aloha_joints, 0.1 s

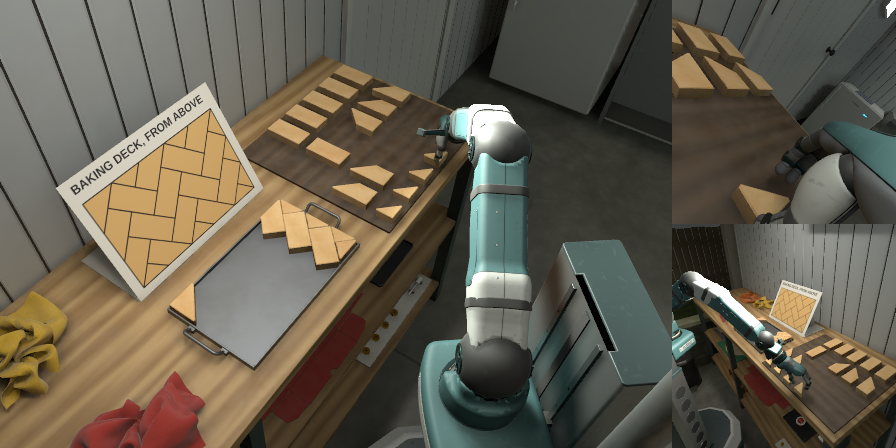R joints 99 51 78 9 10, -32 -715 58, 9 -11 -99, -29 -95 8, 45, tips 15 17 125, 21 77 126, 4 77 125. Torso joints 639. Base. Camera 370 429 1114, -8 -65 -76, -100 9 3
[1.728, 0.890, 1.362, 0.154, 0.179, 0.46, 0.015, 0.017, 0.125, 0.021, 0.077, 0.126, 0.004, 0.077, 0.125, 0.639, 0.000, 0.000, 0.000]

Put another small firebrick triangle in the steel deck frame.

[1.725, 0.922, 1.361, 0.121, 0.182, 0.47, 0.015, 0.017, 0.125, 0.021, 0.077, 0.126, 0.004, 0.076, 0.125, 0.639, 0.000, 0.000, 0.000]
